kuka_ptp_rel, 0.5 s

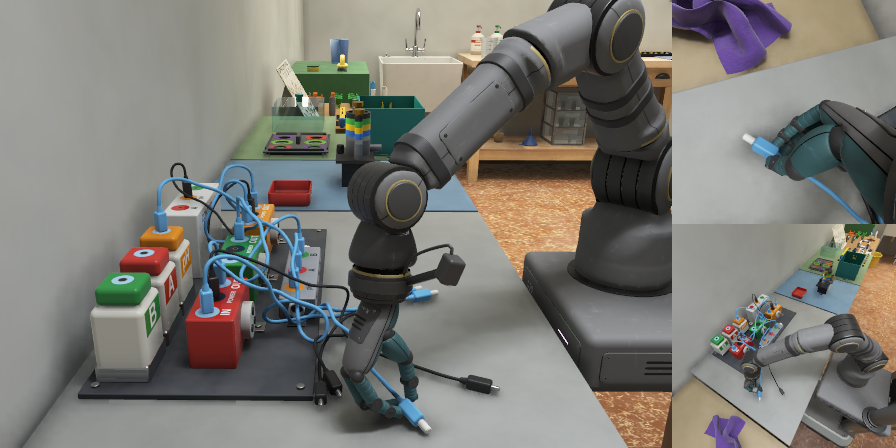R joints -44 36 -11 90 17 47 1, 411 297 21, -50 -10 -86, 77 41 -49, 7, tips 13 28 104, 17 50 105, 4 47 105. Torso joints 521. Base. Camera 476 863 415, 0 -94 -33, -100 0 0

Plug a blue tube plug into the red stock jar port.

PTP_REL {A1 -3.42, A2 -4.91, A3 -4.28, A4 -6.45, A5 -10.98, A6 5.16, A7 -0.40}
GRIP(0.0)
